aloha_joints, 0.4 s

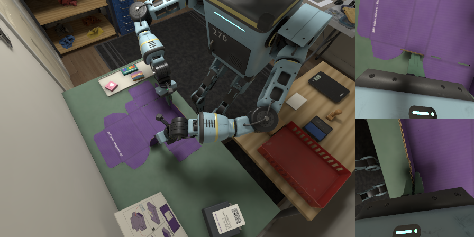R joints 96 31 -106 103 72 -49 -8, 430 -51 36, 4 36 -93, 100 -8 1, 3. L joints 86 25 -77 70 76 -56 -57, 622 96 68, 24 -40 -89, -96 6 -29, 0. Torso joints 443. Base. Camera 789 378 857, -35 -34 -87, -75 66 4
[1.495, 0.444, -1.351, 1.226, 1.324, -0.976, -0.986, 0.00, 1.669, 0.539, -1.851, 1.804, 1.253, -0.861, -0.148, 0.02, 0.443, 0.000, 0.000, 0.000]

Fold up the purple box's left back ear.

[1.471, 0.333, -1.366, 1.143, 1.272, -0.943, -0.951, 0.00, 1.667, 0.523, -1.858, 1.787, 1.257, -0.870, -0.159, 0.00, 0.443, 0.000, 0.000, 0.000]
